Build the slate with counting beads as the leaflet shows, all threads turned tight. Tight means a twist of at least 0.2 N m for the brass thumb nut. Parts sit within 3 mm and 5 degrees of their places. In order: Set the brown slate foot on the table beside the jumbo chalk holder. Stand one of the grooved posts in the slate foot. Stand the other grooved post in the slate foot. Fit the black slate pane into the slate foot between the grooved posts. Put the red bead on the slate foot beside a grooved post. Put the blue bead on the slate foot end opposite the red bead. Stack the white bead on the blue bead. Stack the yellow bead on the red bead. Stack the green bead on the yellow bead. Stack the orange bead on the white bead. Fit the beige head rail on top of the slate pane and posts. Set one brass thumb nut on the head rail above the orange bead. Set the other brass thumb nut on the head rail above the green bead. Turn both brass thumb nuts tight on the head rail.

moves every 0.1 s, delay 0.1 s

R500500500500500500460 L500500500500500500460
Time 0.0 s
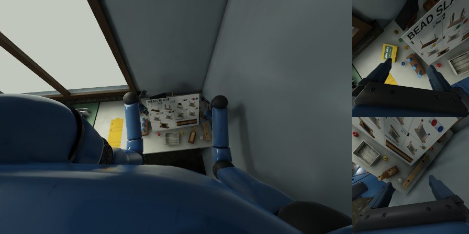C560 R551675356495596526557482580094e555647266 L439681374498593536574525438094e450653278

R500500500500497499460 L502499500500501499460
R501499500501492497460 L506498500500501499460
R502499501501484494500 L512495501500503497500
R502499502502475490500 L520493502500505495460
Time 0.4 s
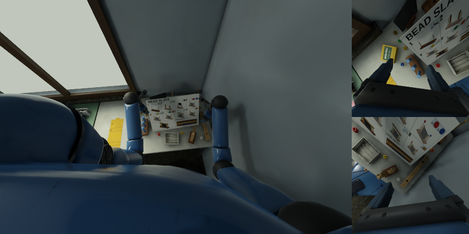C560 R552675356496596526549479584088e555647266 L441680374500593536574524437080e450653278

R503498503502468487461 L526491502500507494469
R503497502501463486500 L529490502500508494500
R503497503501460485500 L530489503500508493500
R503497503500460484500 L531489503499508493500
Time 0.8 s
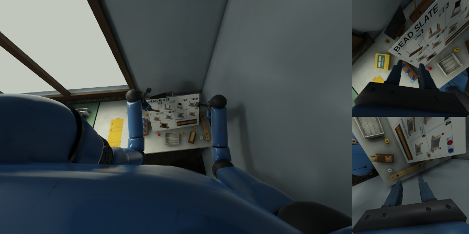C560 R553674358501596528497472596042e554647267 L452676375512593535568518429042e451652280

R504497503500461484500 L531488503499508493500
R504497503499460484500 L531489502500508492500
R504497503498460484500 L531489502500508492500
R503497503498461483500 L531489502499508493500
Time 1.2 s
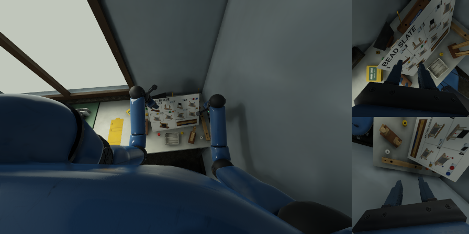C560 R555673359507595529437481575042e554647267 L466672376527591532561510421042e451651284

R503497503498461483500 L530488502499508493500
R503496503497460483500 L530488502500508493500
R503496503496461483500 L529489502500508493500
R503496503495461483500 L527490501500507493500
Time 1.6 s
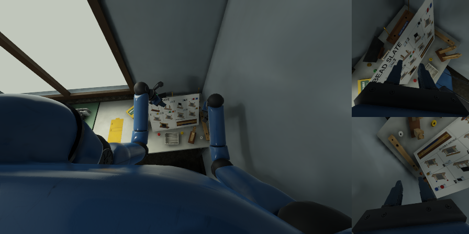C560 R556672360513594531404504526042e553647268 L479667377539588527552504414042e453650289

R503496502495461482500 L520492501500506495500
R504496502494461482500 L513495501500504497500
R503496502493462482500 L507497500500502498500
R503495503493462482500
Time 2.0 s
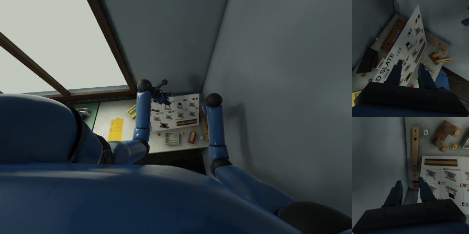C560 R558670362519593533410530467042e552646268 L487664378547585524545500411042e454649292

R502495503493462482500
R503495502492462482500
R503496502491462481500
R503495503491462481500
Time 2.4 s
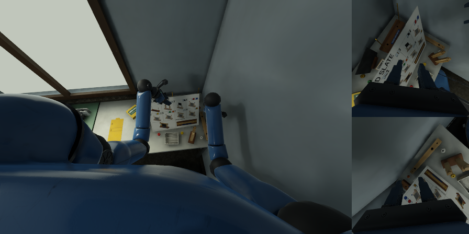C560 R559668363524591535454542422042e552646269 L488664378547585524545500411042e454649292

R503495503490463481500
R503495502490464481500
R502495502489463480500
R502494502488463480500
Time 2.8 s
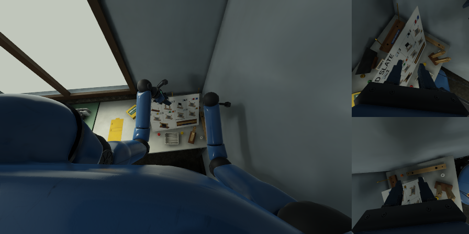C560 R560666364530588537515534407042e551646269 L487664378547585524545500411042e454649292

R503494502488466481500
R502495502489469483500
R502496502491476487500
R501497501494484491500
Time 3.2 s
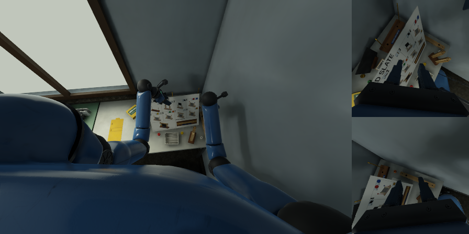C560 R561664365535586538564507424042e550646270 L487664378547585524545500411042e454649292

R501498500497491495500
hold
R500500500
hold
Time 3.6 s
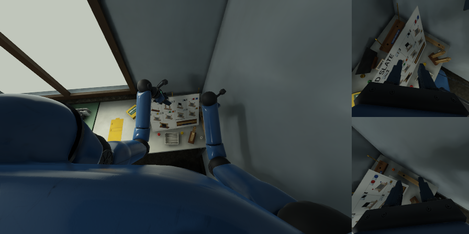C560 R561663365536585539573500432042e550646270 L487664378547585524545500411042e454649292

hold
B502501501
B506504504
B512508509
B518511514
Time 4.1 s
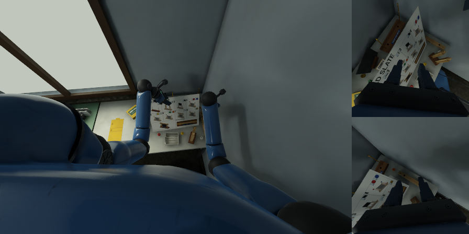C560 R561663366536585539573501431042e550646271 L487663378547585524545500411042e454649293

B523514517
B527517520
B530519522
B531520523
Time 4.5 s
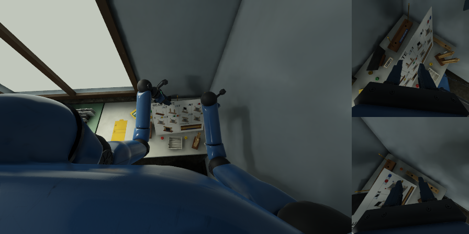C560 R561663365536585539573501431042e550646270 L487663378547585524545500411042e454649293

B532521524
B531520524
B529519522
B527517520
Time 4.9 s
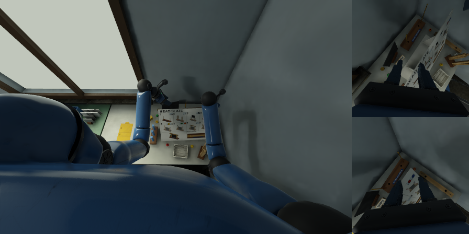C560 R561664365536585539573500431042e550646270 L487664378547585524545500411042e454649292

B524515518
B519512515
B513508510
B507504505
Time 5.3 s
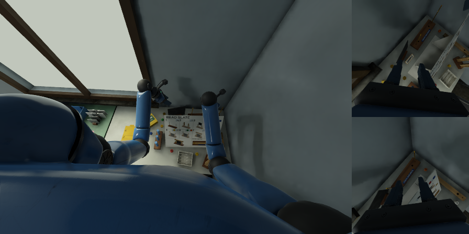C560 R561664365536585538573500431042e550645269 L488664377547585524545500411042e454649291

hold
hold
hold
hold
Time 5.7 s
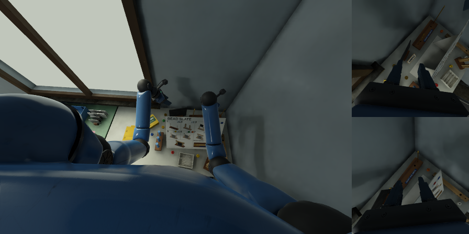C560 R561664365536585539573500431042e550645270 L488664378547585524545500411042e454649292

hold
hold
hold
hold
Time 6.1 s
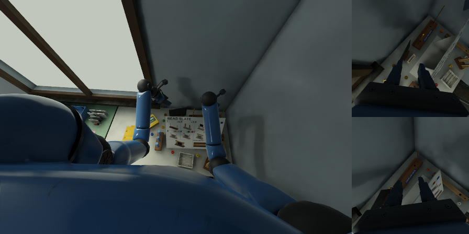C560 R561664365536585539573500431042e550646270 L488664378547585524545500411042e454649292

hold
R504502500 L505502499
R508506504 L511506502
R517513511 L522513505
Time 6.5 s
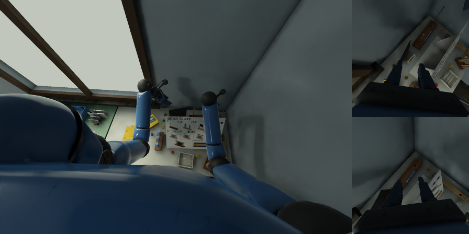C560 R562664366536585539573500431042e550646270 L488664378547585524545500411042e454649293

R526519516 L534519507
R533525520 L543525508
R538529521 L548527508
R541530522 L550528508
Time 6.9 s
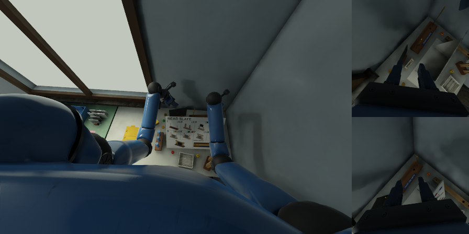C560 R572672372536585538573500431042e554644273 L502672380547585524545500411042e459649293

R541530522 L550528508
R540530522 L550529508
R537528520 L548528509
R530522516 L540523507
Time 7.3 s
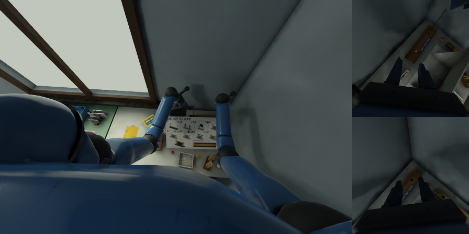C560 R590686382536585538573500431042e560640280 L524685384547585523545500411042e466646297

R521515511 L530516504
R512508505 L518509502
R505503502 L508504500
R501501500
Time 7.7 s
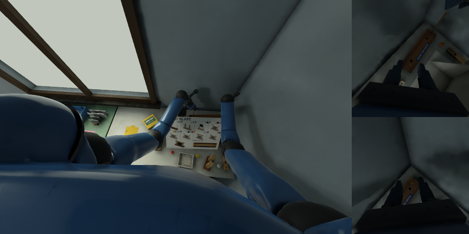C560 R600693387536585538573500431042e564636285 L537693386547585524545500411042e472643301

L500499500
R500499500
hold
hold
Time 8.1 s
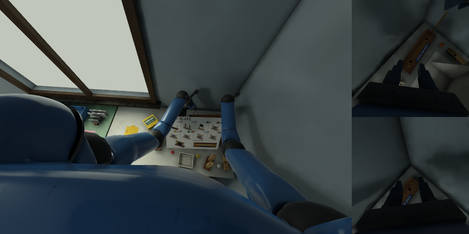C560 R601693387536585539573500431042e565636286 L538693386547585524545500411042e473643302

R501502501 L501502501
R501506502 L502506501
R502512502500500499500 L503512502
R503518503 L504518503
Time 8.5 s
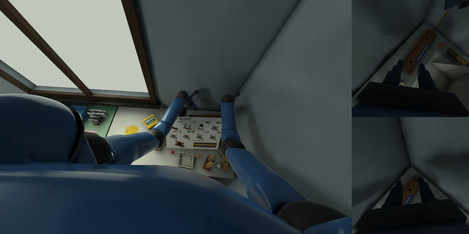C560 R601695388536585539573500431042e565635287 L539695387547585524545500411042e473642302

R502522502 L503522502
R501521501 L501522501
R500516500 L500516500
R500510499 L500509499
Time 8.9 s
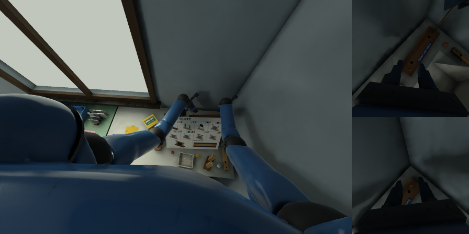C560 R602704388537585539573500431042e566632290 L540704388547585524545500411042e474641304

R499504499 L500504499
hold
hold
R500500500500500500460 L500500500500500500460
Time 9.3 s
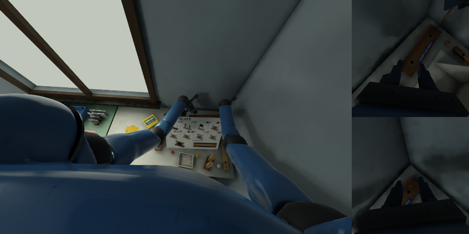C560 R602706388537585539573500431042e566631291 L540706388547585524545500411042e475641305

R500500500500500500460 L500500500500500500460
R500499500500500500460 L500499500500500500460
hold
R500500500500500500470
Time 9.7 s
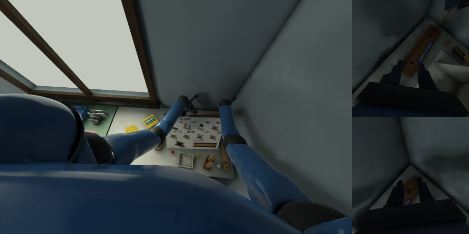C560 R602706388537585539573500431030e566631291 L540706388547585524545500411042e475641305

L500500499500500500469
hold
hold
R500499500
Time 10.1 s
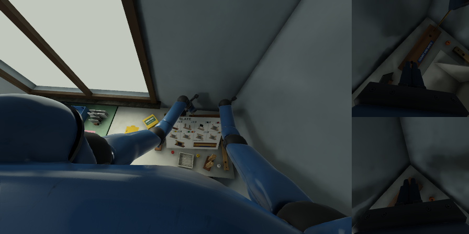C560 R602706389537585539573500431005e566631291 L540706388547585524545500411006e475641305

hold
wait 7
R500497501 L500499500
R500496500 L500497500
R500494500 L500495500
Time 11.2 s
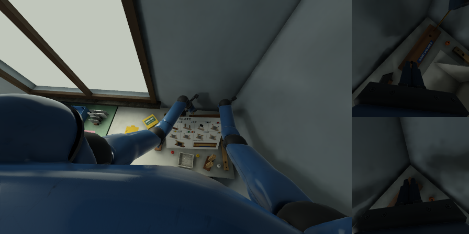C560 R602706389537585539573500431005e566631291 L540706387548585524545500411006e474641305

R499493499 L499494500
R499492499 L499493499
R499492499 L499493499
R500493500 L500494500
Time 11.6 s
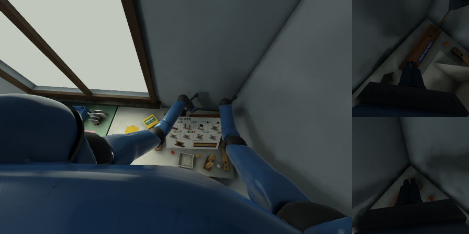C560 R602704388537585539573500431005e566632290 L540704387548585524545500411006e474641304

hold
R500498499
hold
R499498499 L499499499
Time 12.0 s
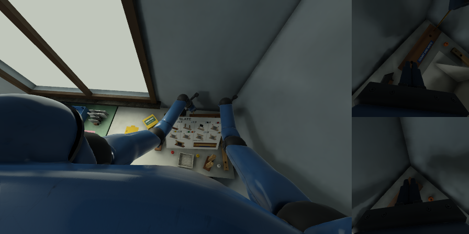C560 R602703388537584539573499431005e566632290 L540703387548585524545500411006e474641304

R499497499500500501500 L499498499
R499494499 L499495499
R500487499 L499488499
R500478499 L500479499
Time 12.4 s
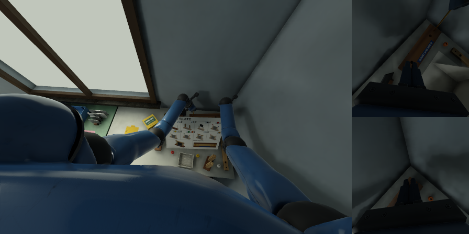C560 R602701388537585538573500431005e566633289 L540702387548585523545500411006e474641304

R500468499 L500469498
R499459499501500501500 L499460498502500500500
R499454498502500500500 L499455498
R500452497 L500453498
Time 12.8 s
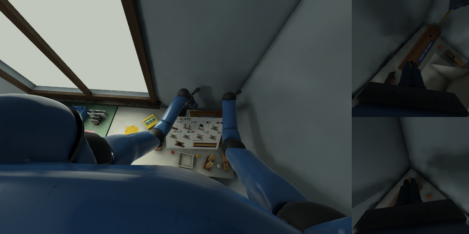C560 R601687388536585539573500431005e565635287 L540687387547585525545501411006e473642302

R500451498501500500500 L501452498501500500500
R500452499502500500500 L500453499
R500453499 L500453499502501500500
R500452498502500500500 L501453497
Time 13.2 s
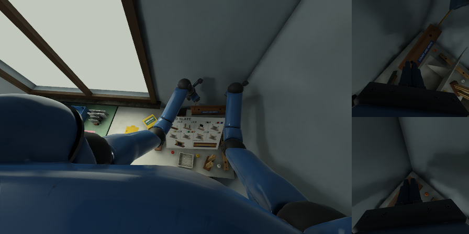C560 R601666387536584540573502432005e565635287 L540667386547584526545502411006e475641304

R500453494503500500500 L500454494502500500500
R499454490504501500500 L500454490504500500500
R499455486505501500500 L500456486504500499500
R499456483505500500500 L499457483505500499500
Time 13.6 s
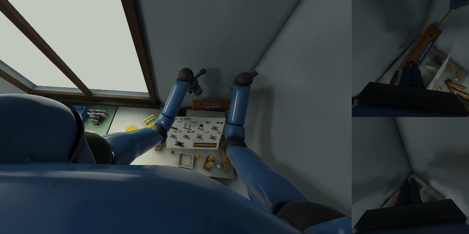C560 R601646384536583543573504431005e566633288 L540647383547584529545506411006e477639307

R499461483505500500500 L499461483505500500500
R499468485505500500500 L500468485505501500500
R499477490 L500477490
R499487495502500500500 L500487494502500499500
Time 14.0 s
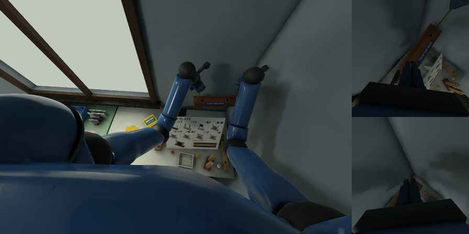C560 R601631378536579549573509432005e567634288 L539631377547581534545512411006e480638307

R499493498 L500494498
hold
hold
hold
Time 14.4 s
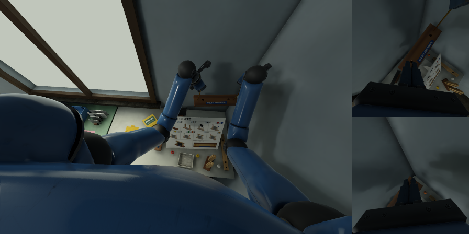C560 R601629377536579550573509432005e567634288 L539629376547581535545512411006e480638307

hold
B499502501
B494507505
B488514510
B481521514
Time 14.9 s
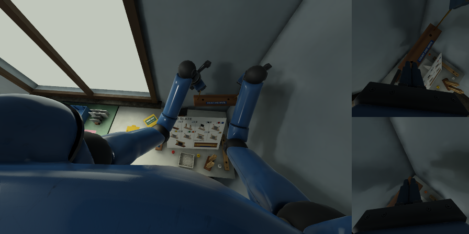C560 R601629377536579550573510432005e566634287 L539630376547581535545513411006e480637307

B476527518
L493496496 B471532522
B469535525
B467537526
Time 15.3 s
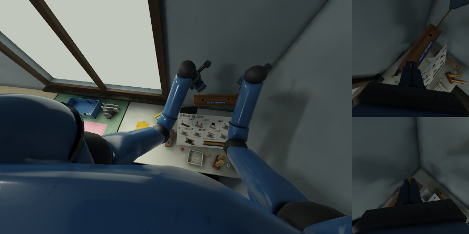C560 R601629377536579550573510432005e570634288 L539629376547581535545512412006e483637308

R500499499 B466537526
B466537526
B469535525
B473531522
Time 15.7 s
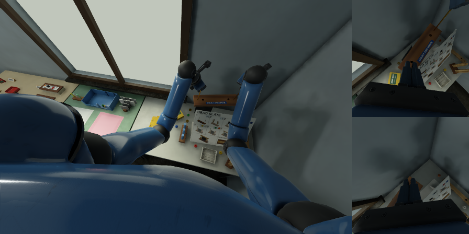C560 R601629377536579550573509432005e570634288 L539629376547581535545512412006e484637308

B476526519
B481521515
B487514510
B494507505
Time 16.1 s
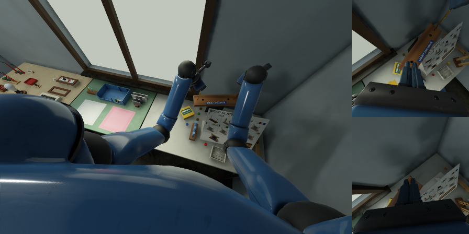C560 R602628377536579550573509432005e570634288 L540629376547581535545512412006e483638308

hold
hold
hold
hold
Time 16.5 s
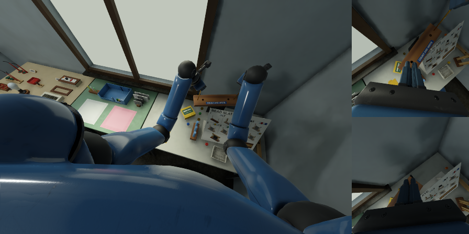C560 R601629377536579550573510432005e566634288 L539630376547581535545513412006e480638307

hold
hold
hold
hold
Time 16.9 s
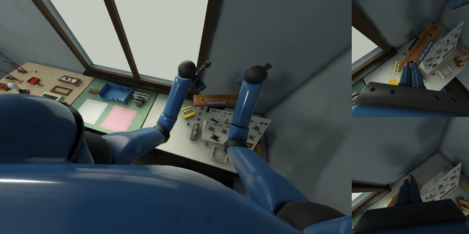C560 R601629377536579550573510432005e568634288 L540629376547581535545513412006e481638307

hold
L501499500500500500500
R499500497 L499499498
R495500492501501500500 L495499494501501500500
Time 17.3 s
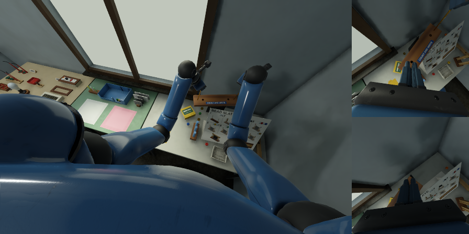C560 R601629377536579550573510432005e567634288 L539629376547581535545513412006e480637307

R489501482503502500500 L489500487502502499500
R484503473504503500500 L484502479504503499500
R480505464505504500500 L480505472505504499500
R476507457506505499500 L477507467505505499500
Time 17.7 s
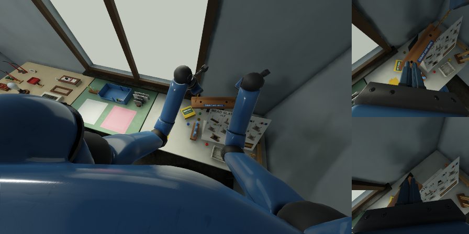C560 R596631368537577552570513430005e564638282 L534631369548580537542516411006e477641302

R474508454506505499500 L475508465505505499500
R474510455505505500500 L475510466505505499500
R474515457503506500500 L475514468503506499500
R474519458502506500500 L476519471502506500500
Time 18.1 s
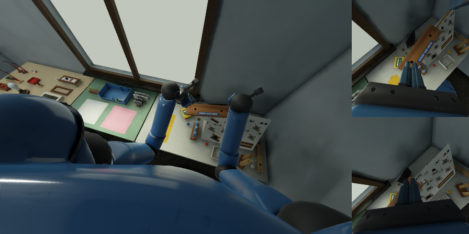C560 R585635349542573554565518426005e558648264 L524635355552576539535523409006e467649288

R475523460500506500500 L477523472500506500500
R475526461499506501500 L477526473499506500500
R474528461498506501500 L477528474498506501500
R474528461498506501500 L478528475498506501500
